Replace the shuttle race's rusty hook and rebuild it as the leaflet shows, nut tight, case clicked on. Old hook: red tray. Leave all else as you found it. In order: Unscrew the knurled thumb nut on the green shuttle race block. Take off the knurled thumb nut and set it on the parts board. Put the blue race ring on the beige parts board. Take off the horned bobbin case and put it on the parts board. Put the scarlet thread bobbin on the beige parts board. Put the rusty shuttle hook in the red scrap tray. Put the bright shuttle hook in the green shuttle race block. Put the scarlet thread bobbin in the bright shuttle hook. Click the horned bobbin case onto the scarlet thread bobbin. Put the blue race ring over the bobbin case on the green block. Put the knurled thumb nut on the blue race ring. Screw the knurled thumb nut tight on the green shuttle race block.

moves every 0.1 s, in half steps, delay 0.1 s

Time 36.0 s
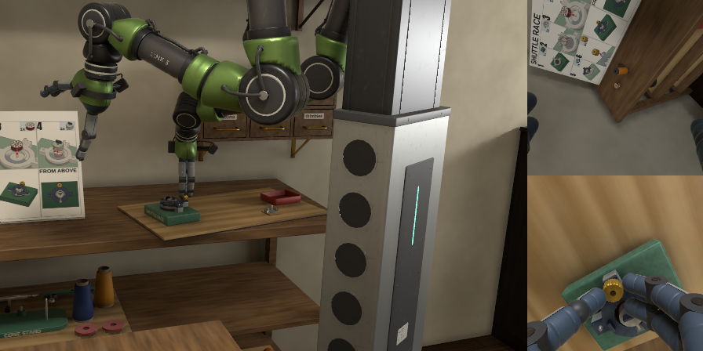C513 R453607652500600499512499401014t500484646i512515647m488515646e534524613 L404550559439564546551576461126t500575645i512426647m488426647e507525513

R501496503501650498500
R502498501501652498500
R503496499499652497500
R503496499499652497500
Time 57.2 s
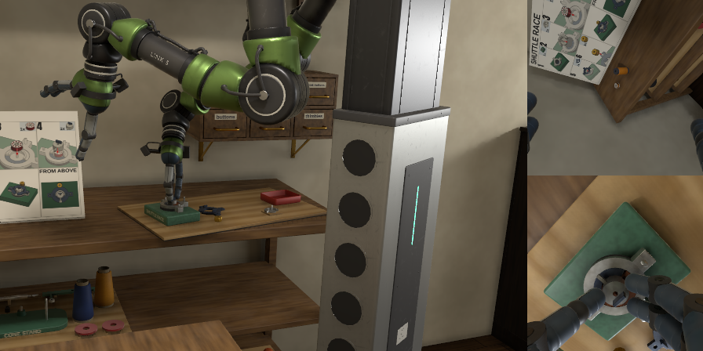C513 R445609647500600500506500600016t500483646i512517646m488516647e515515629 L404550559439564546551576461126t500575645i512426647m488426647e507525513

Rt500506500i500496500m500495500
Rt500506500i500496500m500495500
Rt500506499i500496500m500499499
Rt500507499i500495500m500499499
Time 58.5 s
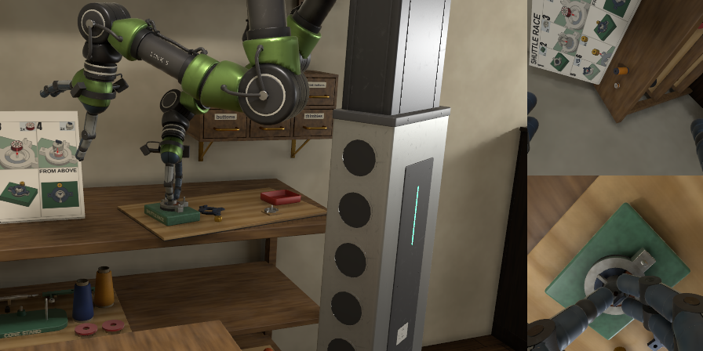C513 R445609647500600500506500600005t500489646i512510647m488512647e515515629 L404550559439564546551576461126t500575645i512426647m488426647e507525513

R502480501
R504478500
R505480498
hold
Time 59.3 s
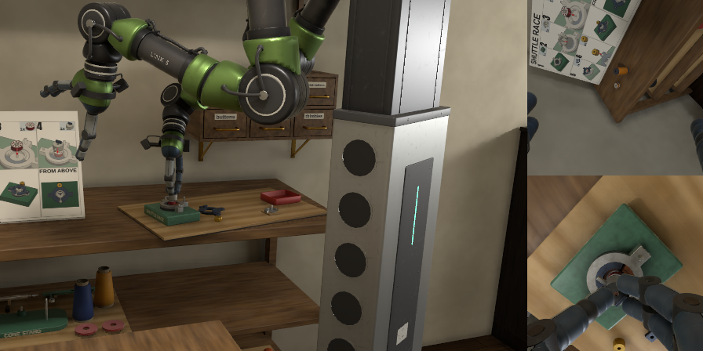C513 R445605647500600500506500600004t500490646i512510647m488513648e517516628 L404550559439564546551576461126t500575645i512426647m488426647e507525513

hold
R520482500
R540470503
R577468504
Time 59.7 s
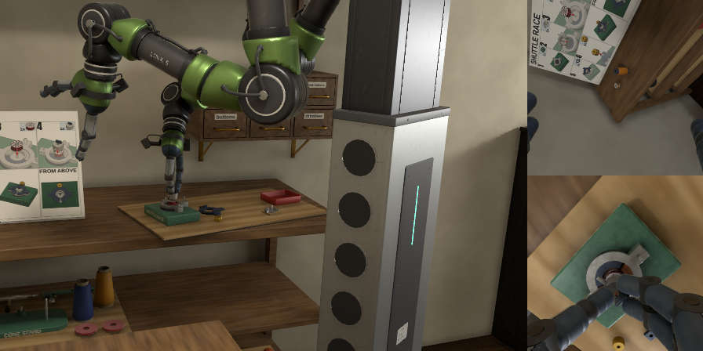C513 R446604647500600500506500600004t500490646i512510647m488513648e518516627 L404550559439564546551576461126t500575645i512426647m488426647e507525513

R609482507t500512494m500489495
R628504509t500514494i500491496m500488495
R634524509t500515493i500490496m500486494
R632542509t500516492i500489495
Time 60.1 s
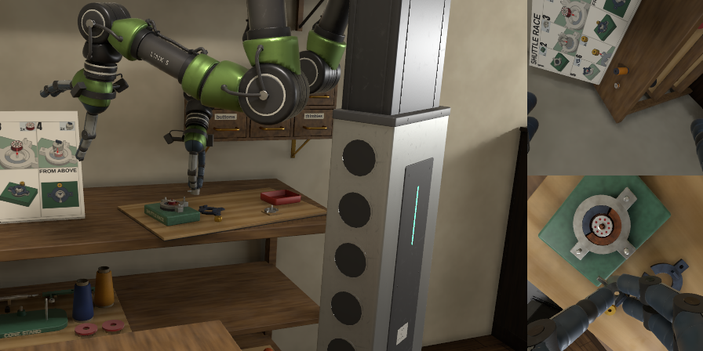C513 R463601649500600500506500600004t500490646i512510647m488513648e532523622 L404550559439564546551577461126t500575645i512426647m488426647e507525513

R625554510
R609558507t500511495i500493497m500489495
R587558506
R563552502
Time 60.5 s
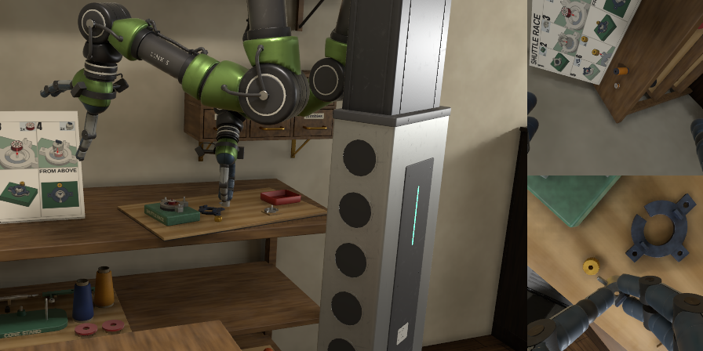C513 R482610650500600500506501600004t500490646i512510647m488513648e545526616 L404550559439564546551576461126t500575645i512426647m488426647e507525513

R539542502
R522530501
R509518500
hold
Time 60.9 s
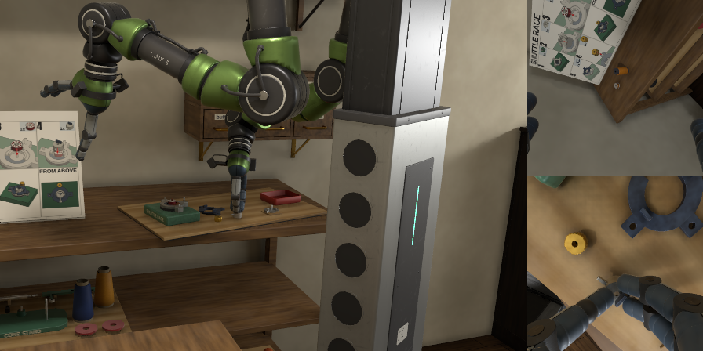C513 R488617651500600500506500600004t500490646i512510647m488513648e548527615 L404550559439564546551576461126t500575645i512426647m488426647e507525513

hold
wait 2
Rt500509496i500494497m500491496
Rt500502498i500500499m500497498
R503496499t500493500i500506500m500503499
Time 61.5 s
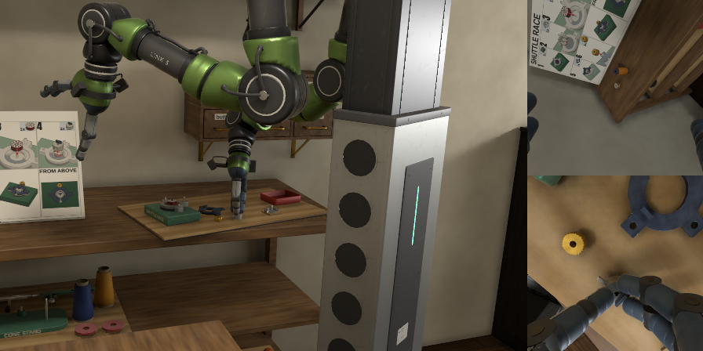C513 R489617651500600500506500600004t500490646i512510647m488513648e548527615 L404550559439564546551576461126t500575645i512426647m488426647e507525513

Rt500490500i500509500m500506499
R503494499t500489501i500509501
R501492498t500494500i500505500
R500486500t500498500i500502500
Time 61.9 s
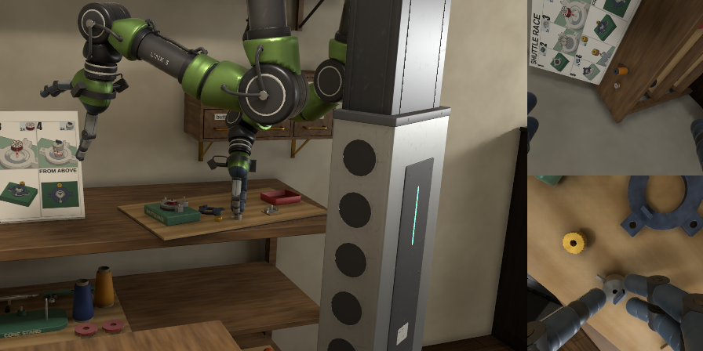C513 R489617651500600500506500600018t500482645i512517646m488517647e548527615 L404550559439564546551576461126t500575645i512426647m488426647e507525513

R496480498
R481466498
R459452495
R422440494
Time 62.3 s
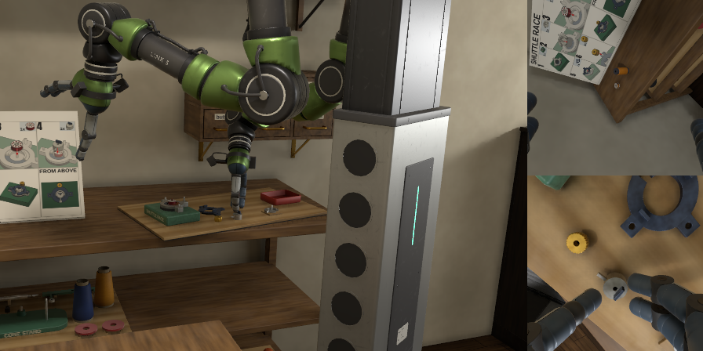C513 R488614651500600500506500600022t500480645i512519646m488519647e548527614 L404550559439564546551576461126t500575645i512426647m488426647e507525513

R392436491
R367442489
R357456487
R359478487
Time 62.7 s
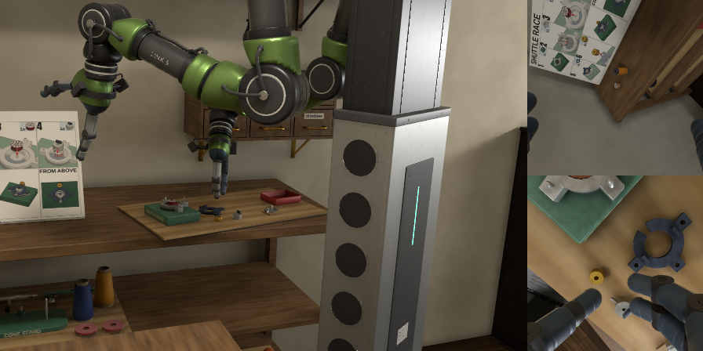C513 R473605650500600500506500600022t500480645i512519646m488519647e541525618 L404550559439564546551576461126t500575645i512426647m488426647e507525513

R370498486
R397518489
R427528492
R459524495
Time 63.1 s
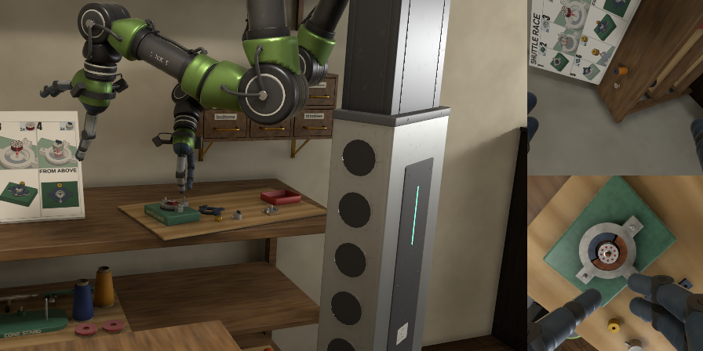C513 R451603648501600500506500600022t500480645i512519646m488519647e523519626 L404550559439564546551576461126t500575645i512426647m488426647e507525513

R481514498
hold
hold
hold
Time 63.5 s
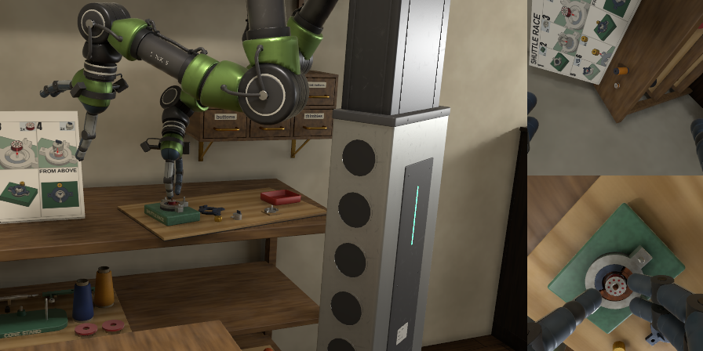C513 R445607647500600500506500600022t500480645i512519646m488519647e516516628 L404550559439564546551576461126t500575645i512426647m488426647e507525513

hold
R503510499
R505518498
R505522498
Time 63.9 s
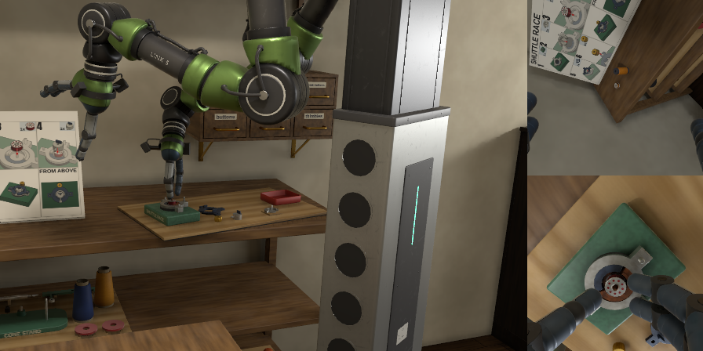C513 R445607647500600500506500600022t500480645i512519646m488519647e516516628 L404550559439564546551576461126t500575645i512426647m488426647e507525513

R504518500
hold
hold
hold
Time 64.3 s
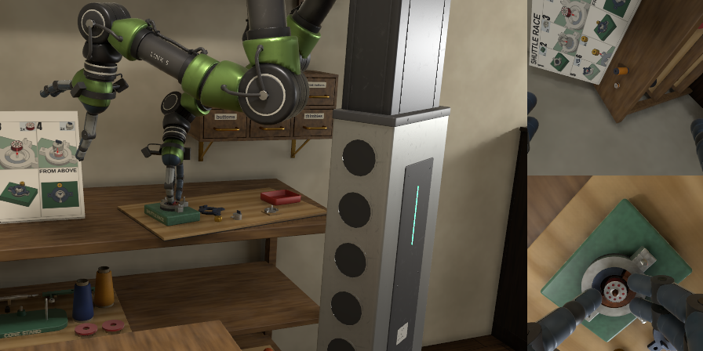C513 R446610647500600500506500600022t500480645i512519646m488519647e515515629 L404550559439564546551576461126t500575645i512426647m488426647e507525513

hold
Rt500505500i500495500m500495500
hold
Rt500505500m500495500
Rt500505500i500495500m500495500
Rt500505500i500495500m500495500
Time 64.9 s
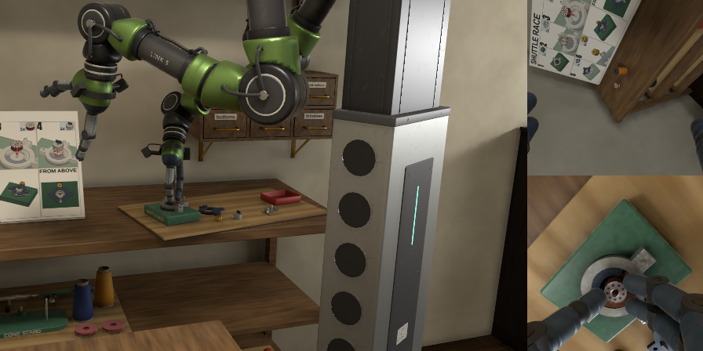C513 R446610647500600500506500600014t500484645i512515647m488515647e515515629 L404550559439564546551576461126t500575645i512426647m488426647e507525513

Rt500499500i500495500m500495500
Rt500499500i500495500m500495500
Ri500495500m500495500
Ri500494500m500495500
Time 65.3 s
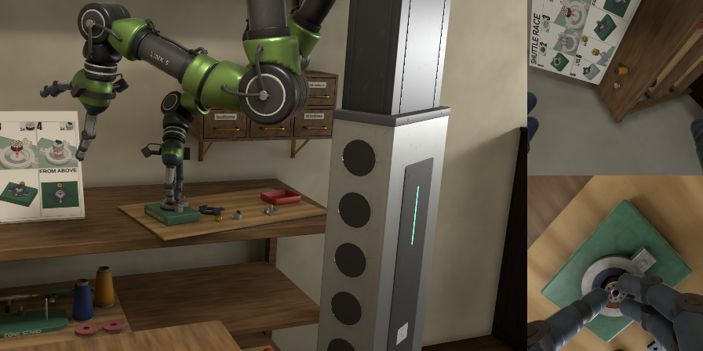C513 R445610647500600500506500600008t500485646i512511647m488510647e515515629 L404550559439564546551576461126t500575645i512426647m488426647e507525513

Rt500502499i500499499m500499499
Rt500506498i500497498m500497498
Rt500508498i500496498m500496498
R501498498t500508497i500495498m500495498
Rt500507498i500494498m500494498
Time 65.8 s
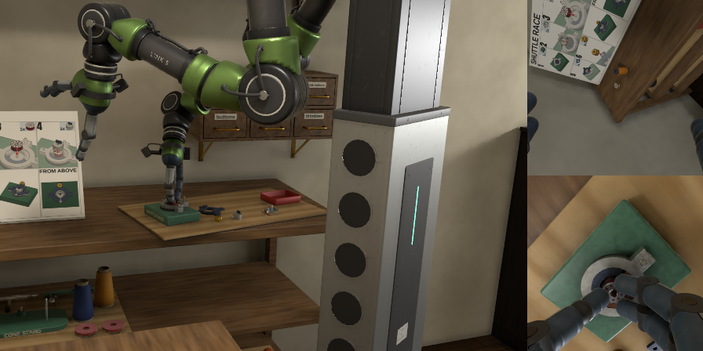C513 R445610647500600500506500600003t500488645i512508646m488507646e515515629 L404550559439564546551576461126t500575645i512426647m488426647e507525513

R503496499
R503494499t500507497i500493497m500493497
R503490499t500505498i500495498m500495498
R503484499
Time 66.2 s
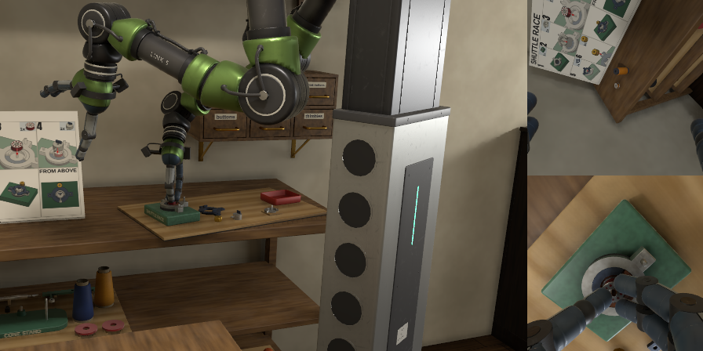C513 R446610647500600500506500600001t500489645i512508647m488507646e515515629 L404550559439564546551576461126t500575645i512426647m488426647e507525513

R503480499
R503476499
R503480499
hold
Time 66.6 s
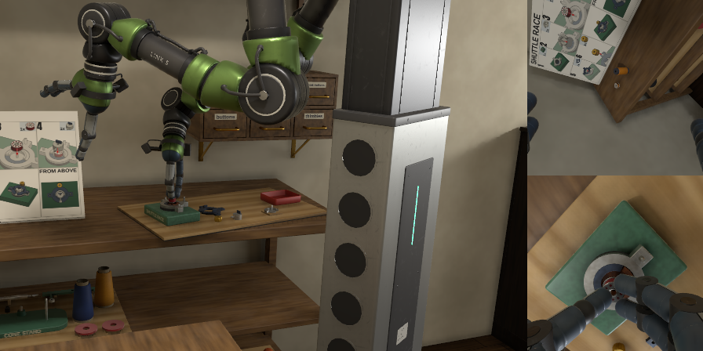C513 R446607647500600500506500600001t500489645i512508647m488507646e517516628 L404550559439564546551576461126t500575645i512426647m488426647e507525513

hold
hold
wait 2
R519480506
R543466517500502500500
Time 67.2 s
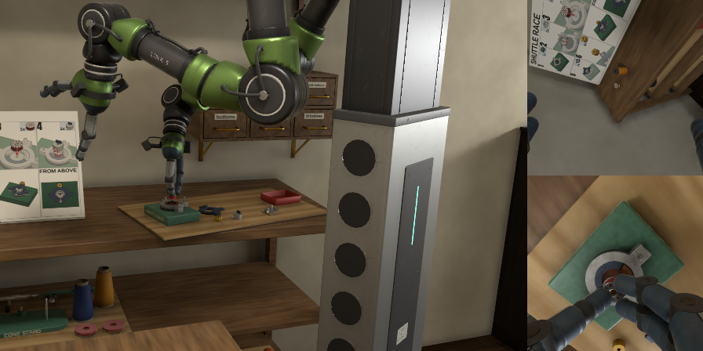C513 R446606647500600500506500600001t500489645i512508647m488507646e517516628 L404550559439564546551576461126t500575645i512426647m488426647e507525513

R581464530500504500500
R613476542500506500500
R636498550500506500500t500507497i500494497m500494497
R642518555500506500500i500493497m500493497
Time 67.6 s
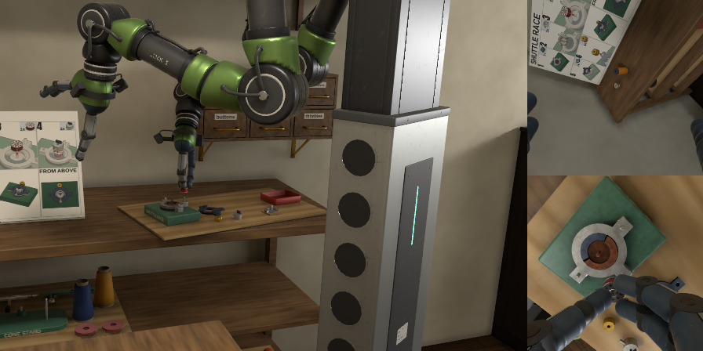C513 R455601651500600500508500600001t500489645i512508647m488507646e528521625 L404550559439564546551576461126t500575645i512426647m488426647e507525513

R640540554501506498500t500508497
R633554551501506498500
R613562542501506498500
R591564532
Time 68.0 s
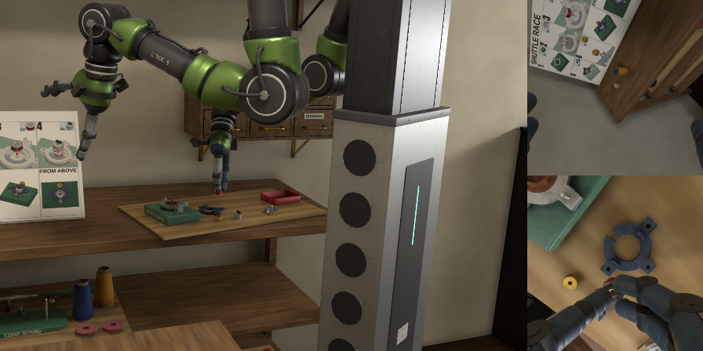C513 R478606660500600499511501599001t500489645i512508646m488507646e541525622 L404550559439564546551577461126t500575645i512426647m488426647e507525513

R563558521503504499500
R538550513503504499500
R519534506
R508520501t500505498i500495498m500495498
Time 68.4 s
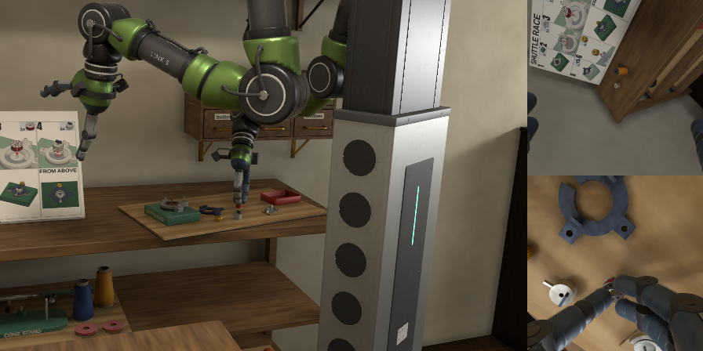C513 R490616665500600500514500599001t500489645i512508646m488507646e544525622 L404550559439564546551576461126t500575645i512426647m488426647e507525513

hold
hold
R501500498
hold
hold
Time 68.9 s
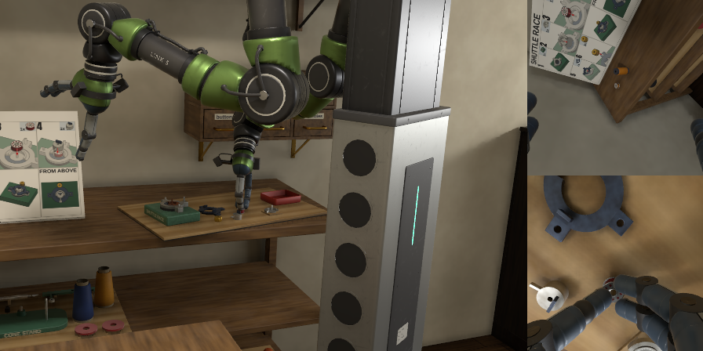C513 R491618665500600500515500599001t500488645i512508646m488507646e543525623 L404550559439564546551576461126t500575645i512426647m488426647e507525513

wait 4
R501500498
hold
hold
hold
R500498500
R500496500t500503499i500498499m500499499
R501494498t500498500i500504500m500505500
R501492498t500495500i500508500m500509500
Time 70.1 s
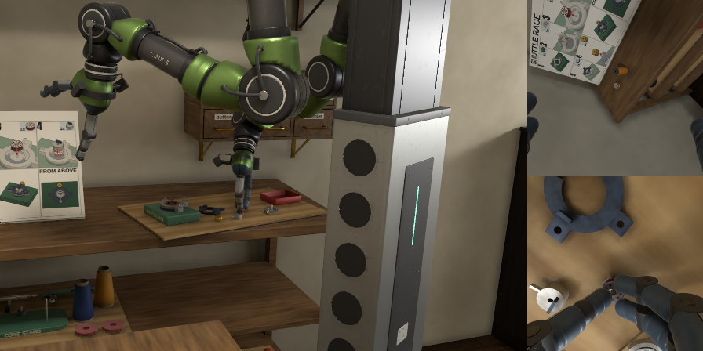C513 R491618665500600500515500599002t500489645i512508646m488507646e543525623 L404550559439564546551576461126t500575645i512426647m488426647e507525513

R501486498t500494500i500509500m500509500
R499478497t500496501i500506501
R486466492i500503500
R470454484
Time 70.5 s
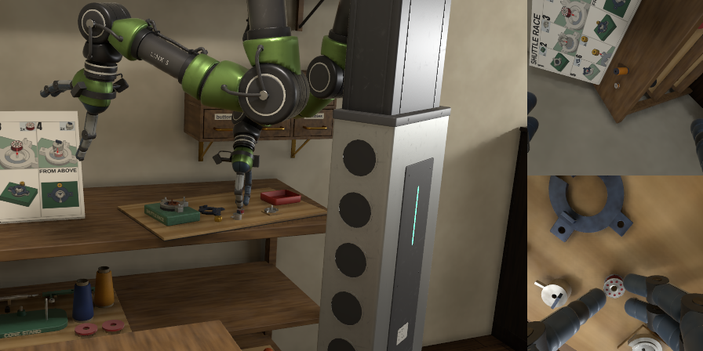C513 R491616665500600500515500599015t500483645i512516647m488515646e544525622 L404550559439564546551576461126t500575645i512426647m488426647e507525513

R442444474503500499500
R417438465504500500500
R395442455504500500500
R387450449504500500500
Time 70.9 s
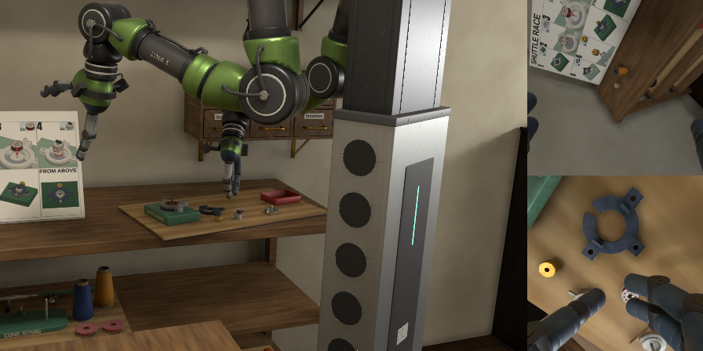C513 R481607661501600502515498599016t500483646i512516646m488516646e543525620 L404550559439564546551576461126t500575645i512426647m488426647e507525513

R381464447
R379478446504500502500
R384496450504500502500
R396512454504500502500
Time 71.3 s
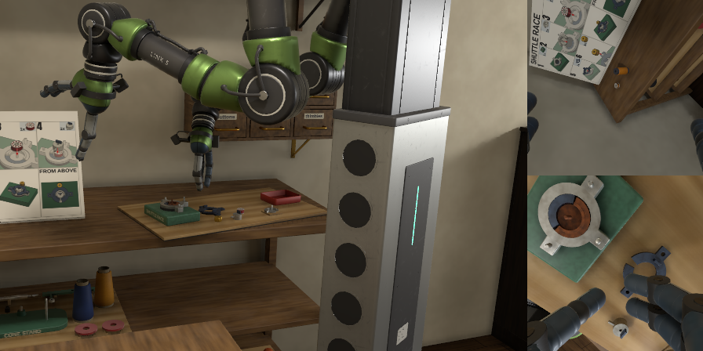C513 R461602653501600505515495599016t500483646i512516646m488516646e535524622 L404550559439564546551576461126t500575645i512426647m488426647e507525513

R420524464504500502500
R442530472
R468524484502500501500
hold
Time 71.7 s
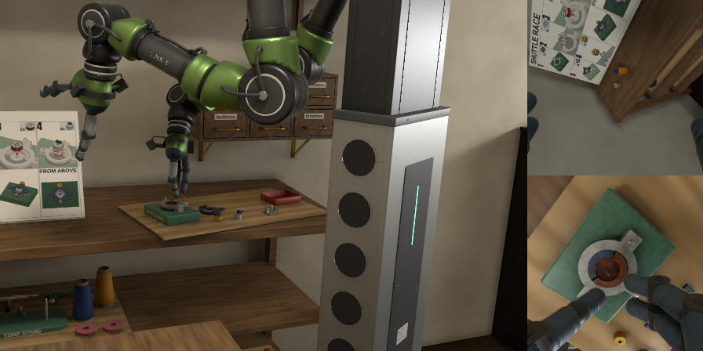C513 R448606647501600507515493599016t500483646i512516646m488516646e523520624 L404550559439564546551576461126t500575645i512426647m488426647e507525513

hold
hold
hold
R502510501t500505499i500496500m500497500
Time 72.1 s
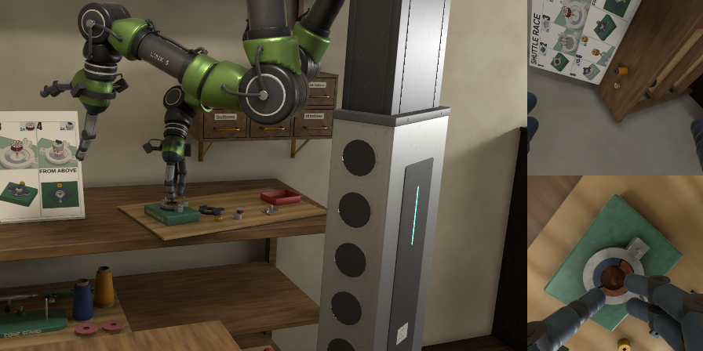C513 R447607646501600507515493599016t500483646i512516646m488516646e521519624 L404550559439564546551577461126t500575645i512426647m488426647e507525513

R502520501m500496500
R502522501t500504500i500495500
R502518501t500501500i500499500m500501500
Rt500504499i500497499m500498499
